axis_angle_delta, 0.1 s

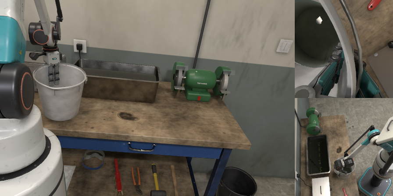R 358 486 145, -1 1 -100, 8 100 1, 6. Camera -55 -505 632, 66 58 -48, 69 -71 11

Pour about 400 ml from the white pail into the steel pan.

position: 0.5 -2.5 2.2; rotation: 0.77 -0.12 0.63 9.2; gripper: 0.0
